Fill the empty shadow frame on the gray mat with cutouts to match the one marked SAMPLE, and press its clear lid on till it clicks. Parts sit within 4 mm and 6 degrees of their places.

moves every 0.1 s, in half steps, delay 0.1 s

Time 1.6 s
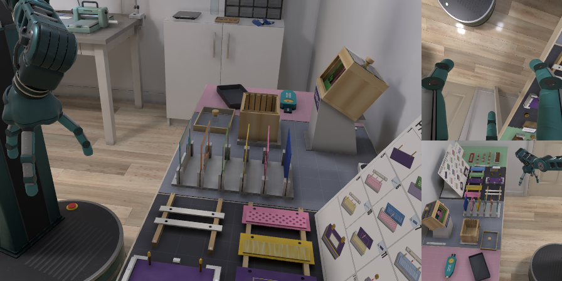C529 R423597403500600500592500461148t500416653i573542653m427542653e407523452

hold
R503496498500494500500t500506500i495497500m505497500
R507492493499484498500t500512500i490494500m510494500
R513486487497474499500t500511500i490494500m510494500
R514482485497468499500t500509500i491495500m509495500
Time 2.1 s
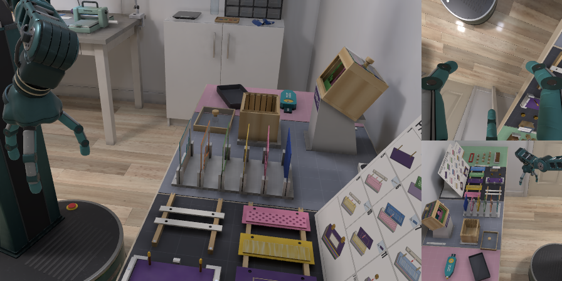C529 R424596402500600499595499470130t500427653i563537653m437537653e407523452

R518480483497464499500t500506500i491495500m509495500
R519480485498462501500t500505500i491495500m509495500
R520480487498460501500t500505500i491495500m509495500
R521482488500460500500t500507500i491495500m509495500
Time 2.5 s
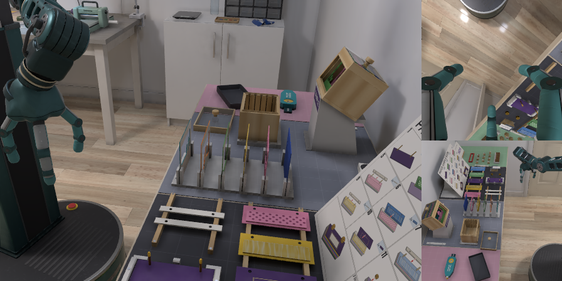C529 R428591399500600498600499497108t500434653i553530653m447530653e410524454

R519488492500460500500t500508500i490494500m510494500
R518490495500460500500t500508500i490494500m510494500
R519494497499462498500t500508500i490494500m510494500
R519496497499462498500t500508500i490494500m510494500
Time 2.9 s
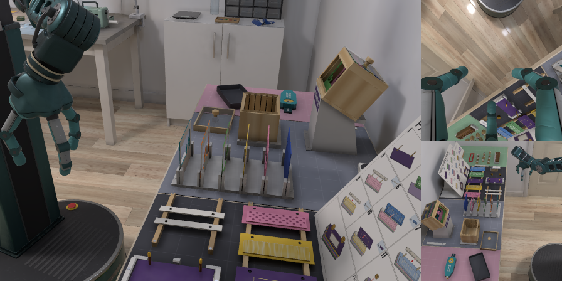C529 R432589397501600499597499525083t500444653i541524653m459524653e411526456

R519498497500460500500t500508500i489494500m511494500
R519500499500460500500t500510500i489494500m511494500
R521500498500460500500t500512500i489494500m511494500
R520500501500462500500t500512500i495497500m505497500
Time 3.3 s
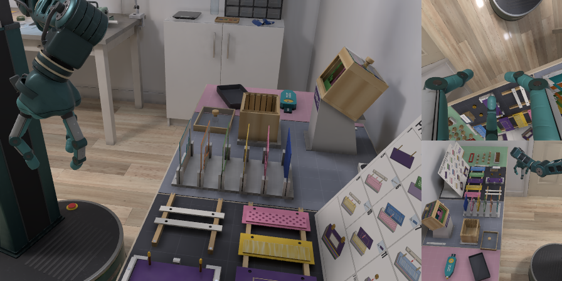C529 R436589397502600500586499551055t500457653i528516653m472516653e411528459

R520500501500462500500t500513499i496497499m505497499
R520502501500462500500t500504499i497498499
R519502499500460500500t500508497i486492495m514492495
R517504500502460499500t500503500i499499500m501500500
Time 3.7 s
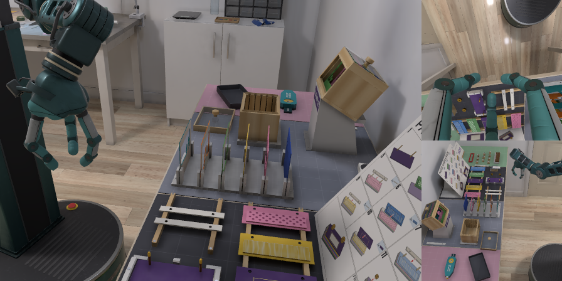C529 R440589397501600500569499573037t500468652i521512651m479512651e411531461

R518502502500460500500t500503501
R520502501500462500500t500502501
R520502501500460500500t500506498i493496497m507496497
R518504502500460500500t500502500i501501500m499501500
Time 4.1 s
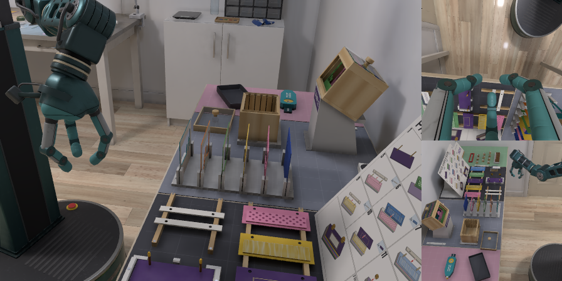C529 R444590397501600501546498589034t500473652i521512652m479512652e410533463

R518502502499460498500
R518502502497462499500i505503502m495503502
R516502502498464501500
R515504504498468501500
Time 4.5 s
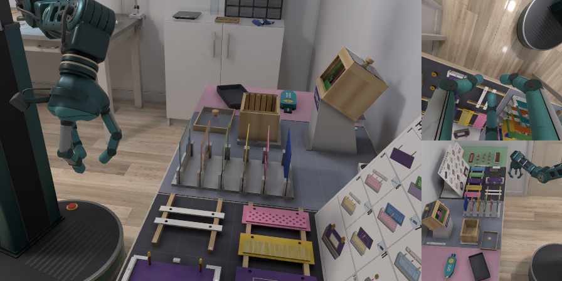C529 R447590397500600501520499598037t500473652i523513652m477513652e409535466

R513500501500476500500
R508500502500484500500
R504500499499492498500
hold
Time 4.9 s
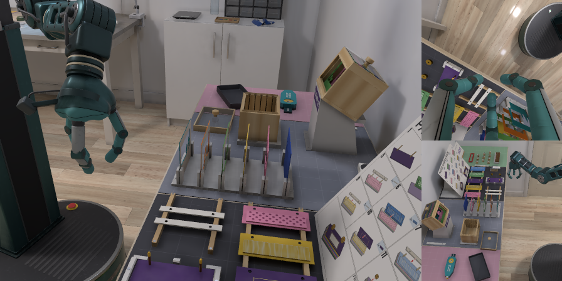C529 R449591398500600500507500600038t500473652i523514652m476514652e409536466

R498500501500500500500
hold
R500500500
B504500504
B514500516
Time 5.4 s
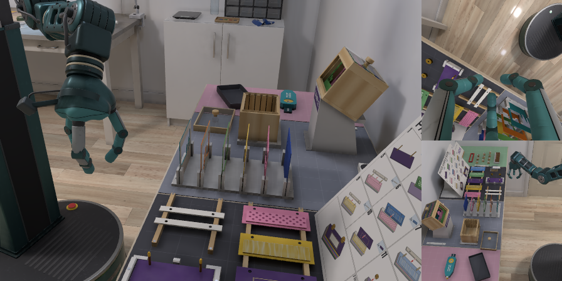C529 R449591398500600500507500600038t500473652i523514652m476514652e409536466

B528501533
R510504501 B542502549
B553503561
B561504568
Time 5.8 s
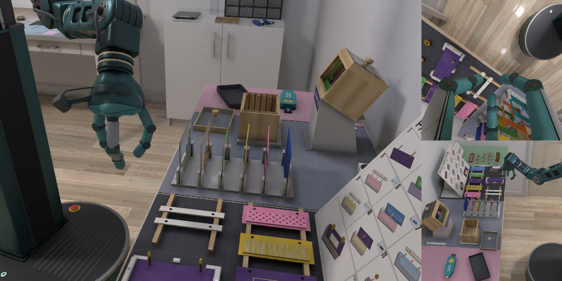C529 R472590404501600500496500600038t500473652i524514652m476514652e430536469

B565504573
R501498504 B565504572
B561504569
B554503562
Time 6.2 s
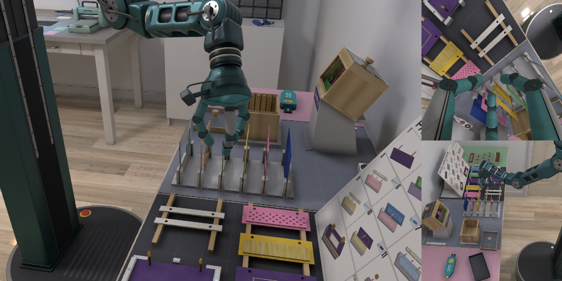C529 R520591423500600500476500597038t500473652i524514652m476514653e464536478

R496498501 B544502551
B532502536
B518501520
R491496497
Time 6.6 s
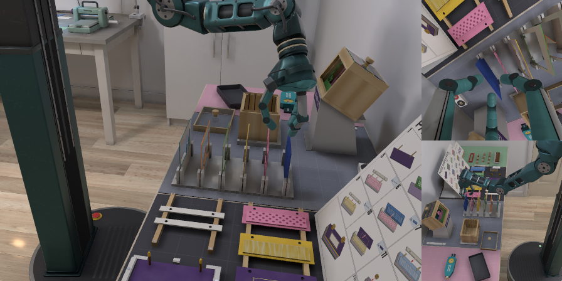C529 R549591442499600500463500593038t500473652i524514652m476514653e482536486

R489496495
R492496496
hold
hold
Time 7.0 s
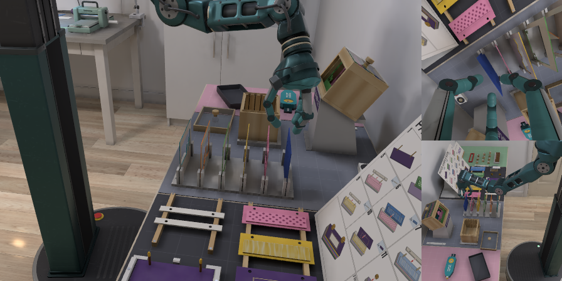C529 R547590441500600500463500593038t500473652i524514652m476514653e482536486

hold
hold
hold
hold
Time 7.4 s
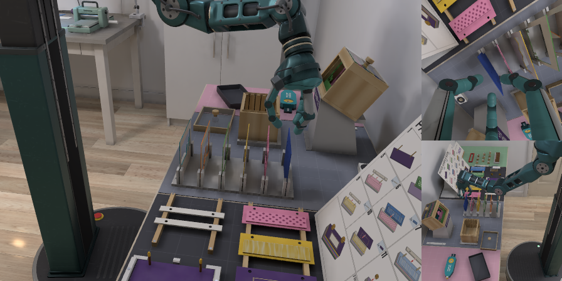C529 R548591441500600500463500593038t500473652i524514652m476514653e482536486

R506516506t500504500i496497500m504497500
R515536512
R516542513t500504500i495497500m505497500
R513536508t500504500i495497500m505497500
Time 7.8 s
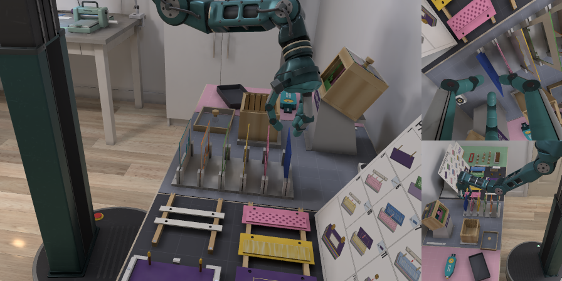C529 R549595443500600500463500593030t500476652i520512653m480512653e483535486

R505528504t500504500i495497500m505497500
R500524500t500504500i495497500m505497500
R497518499t500504500i495497500m505497500
R500514500t500504500i495497500m505497500
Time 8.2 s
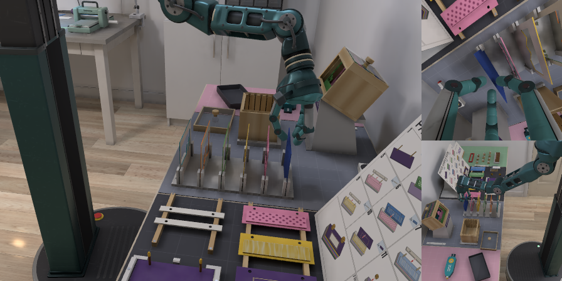C529 R551601443500600500463500593018t500481652i515508653m485508653e484534486

R500510500t500504501i495497500m505497500
Rt500504500i495497499m505497499
Rt500505500i495497500m505497500
R500496500t500506500i499499500m501499500
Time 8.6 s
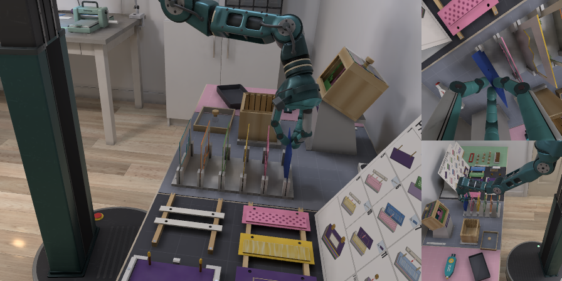C529 R551603443500600500463500593007t500486653i509505653m491505653e484534486

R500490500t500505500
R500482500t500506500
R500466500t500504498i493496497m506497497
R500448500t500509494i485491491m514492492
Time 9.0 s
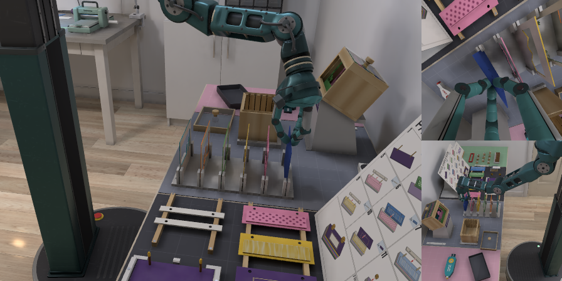C529 R551600443500600500463500593003t500492653i510506654m491505653e484534486

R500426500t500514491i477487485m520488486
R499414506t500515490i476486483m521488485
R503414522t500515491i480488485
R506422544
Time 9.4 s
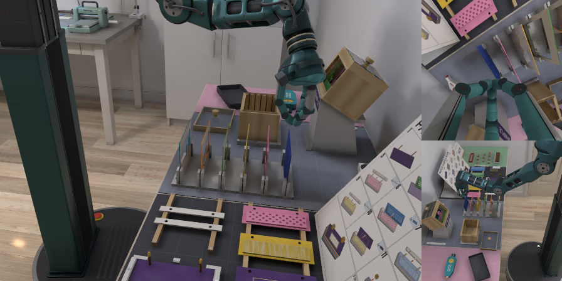C529 R551585444500600500463500593000t500493651i506503652m494503652e484535487

R510442573499498503500
R509464593
R507482604501500504500
R502488603t500513493i482490488m518490488
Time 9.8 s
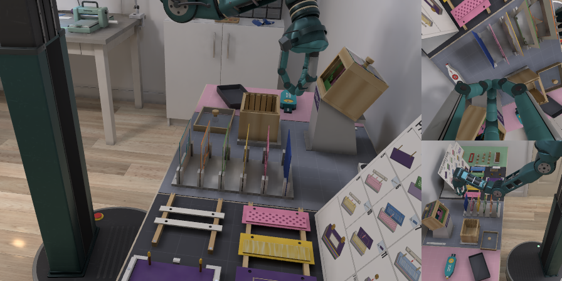C529 R552574459499600499462500593000t500493651i506503652m494503652e486536495

R497494603t500505496i491495494m509495494
R492498602501500502500t500500499i498499498m502499498
R490500603502500503500
R490500603
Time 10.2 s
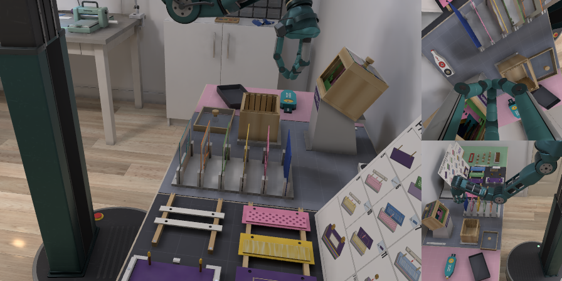C529 R552573480498600500463500593000t500492651i507504652m493504652e485538506

R490502596
R492502588501500502500t500499501i501500501m499501501
R494504567t500502501i498499501m501499501
R497508546m502499501
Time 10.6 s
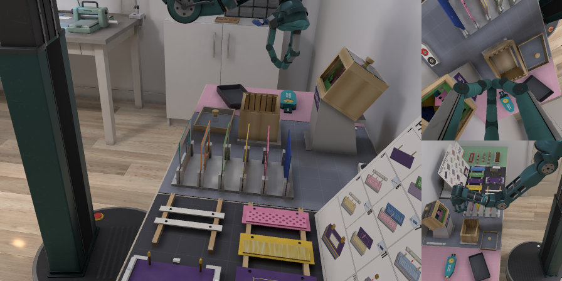C529 R550573500497600500462499593001t500491652i508505652m492504652e484539514

R496508527t500504500i497498500m503498500
R498506516t500504498i494497497m505497497
Rt500505497i494496496m506497496
hold
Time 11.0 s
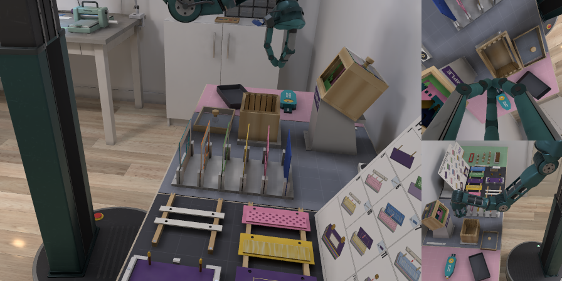C529 R549575505496600500463498593000t500492653i507504654m493504653e483540516

R500500500
hold
R501502497t500504498
R501506480t500500499i499499498m501499499
R500512461t500492500i507504500m494504500
R500520435t500487500i512507500m489506500
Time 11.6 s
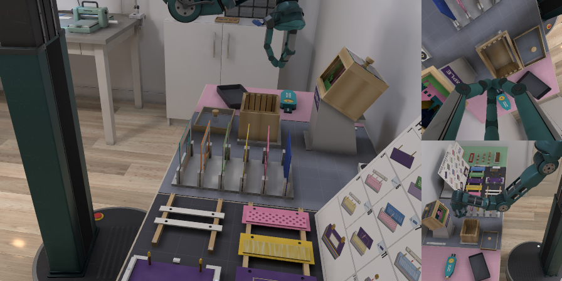C529 R550575503497600500463498593001t500491652i507504653m493504653e483540514

R502526417499500498500t500488500m489506500
R501528405i506504500m493504500
R502528402t500498500
R502528402501500497500
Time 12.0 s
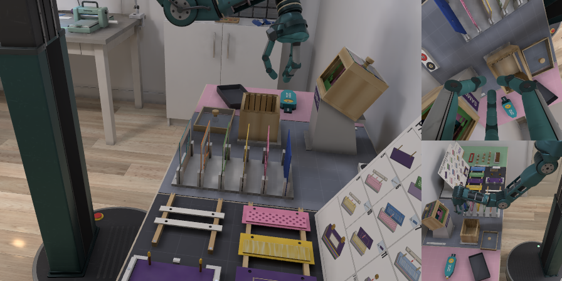C529 R550581486497600500463499593025t500479652i518510653m482510652e481541506

R502528402
R501528405
R501528405498500497500
R501530405
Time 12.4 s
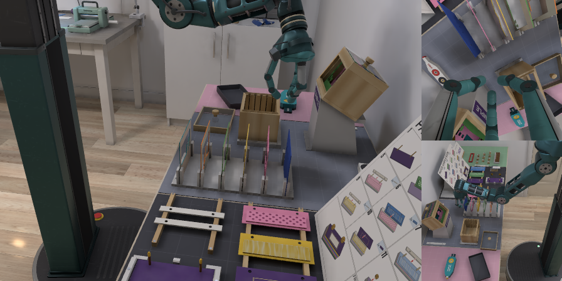C529 R550587466498600501463498593026t500479652i518511653m482511652e481540496

R501534405
R502536414
R501538427499500498500
R501534448
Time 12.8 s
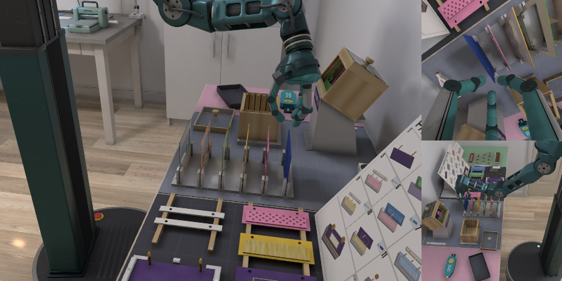C529 R550594447498600500462499593026t500479652i518511653m482511652e483535488

R500528468
R500518486499500498500
R500510493
R501504497
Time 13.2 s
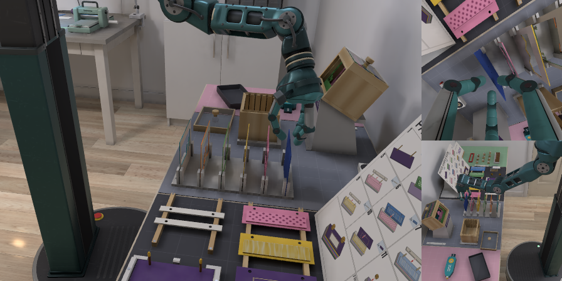C529 R550599441499600500462500593026t500479652i518511653m482511652e484533485

hold
hold
R500508500t500503500i497499500m502499500
R500514500499500498500t500505500i496497500m504498500
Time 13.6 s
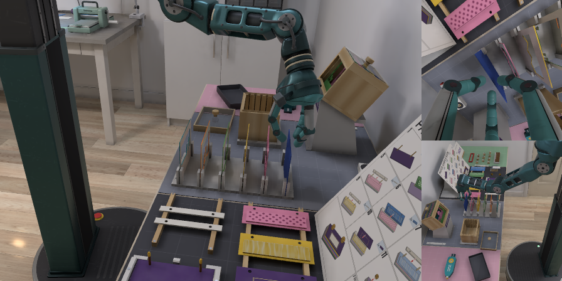C529 R550600441499600500463500593023t500480652i517510653m482510652e484533485

R500516500t500505500
R500512500t500505500i495497500m504498500
R500508500t500505500i495497500m504498500
R500504500t500505500i495497500m504498500
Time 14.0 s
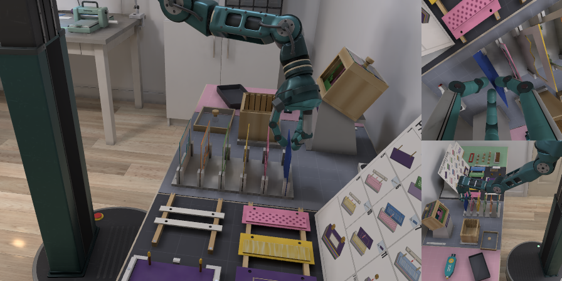C529 R550603441500600500463501593012t500486652i512507653m486508652e484533485

Rt500505500i495497500m504498500
Rt500505500i495497500m504498500
Rt500505500i499499500m504497500
R500498500t500500499m505497500
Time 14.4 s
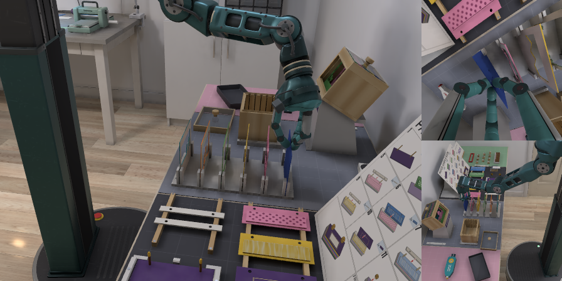C529 R550603441500600499462501593004t500491653i509505654m490506653e484533485

R500492500
R500482500t500505498i494496497m504498498
R500464500t500512495i485491491m511494492
R498446501t500517491i478487485m518489486
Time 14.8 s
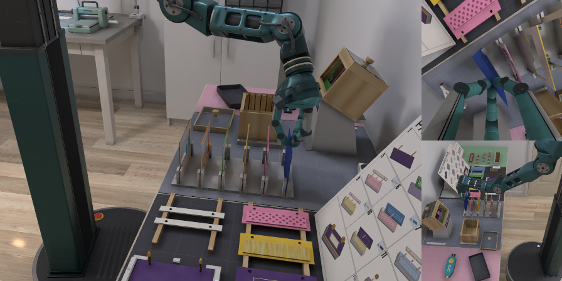C529 R550599441500600499463501593001t500493652i509505653m493504653e484534485

R500426500t500517490i476486483m521488484
R501414504
R504412524
R506420549
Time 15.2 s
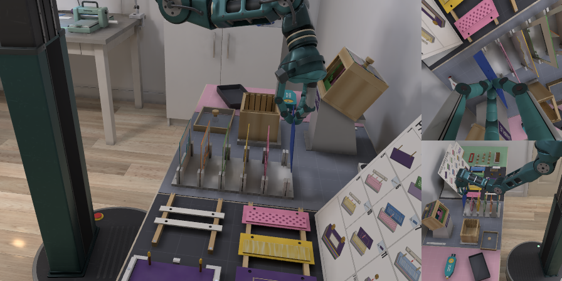C529 R550583442501600499463501593000t500494652i508505653m494504652e484534486

R509442578501500504500
R510464597
R505482608
R501490608501500502500
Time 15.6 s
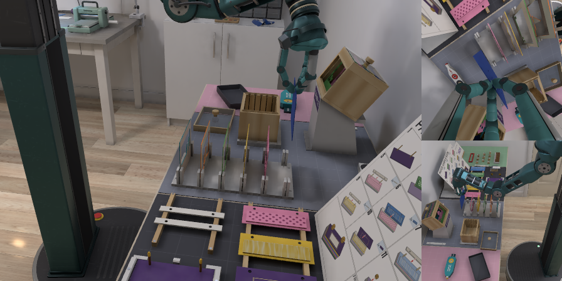C529 R552574460499600499463500593000t500494652i508505653m494504652e485536495

R496496609502500503500
R493498608
R492500607
R492500607501500504500
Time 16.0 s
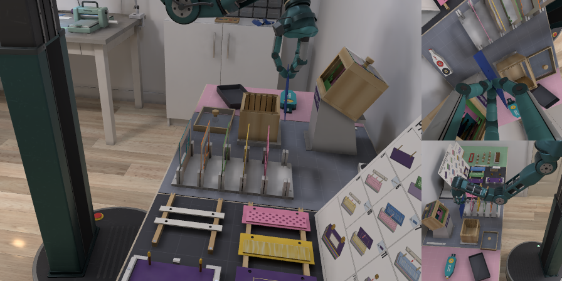C529 R551573483498600500463500593000t500494652i508505653m494504652e484539505

R492502599
R493502589
R494506567
R497508546
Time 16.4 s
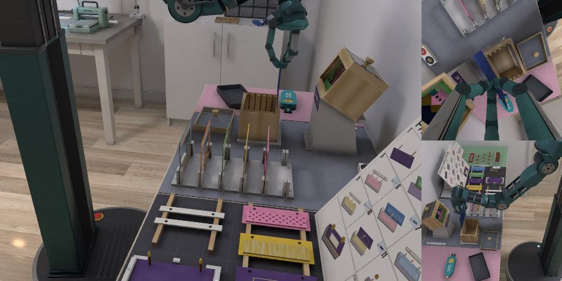C529 R550574501497600500463499593000t500494652i508505653m494504652e484539514

R496508527
R498506516
hold
hold
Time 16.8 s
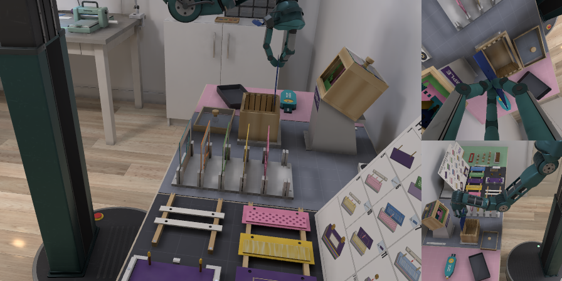C529 R549575505496600500463499593000t500494652i508505653m494504652e483540516

R500500500
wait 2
R501508497501498502500
R501516497
R501520497499498503500
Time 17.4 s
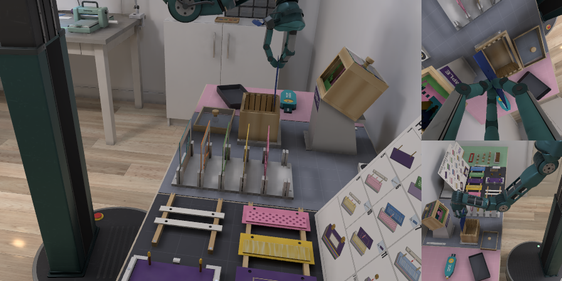C529 R549577505495600500462498592000t500494652i508505653m494504652e483540516

R500520500
R500522500500498500500
R498528501
R500542500
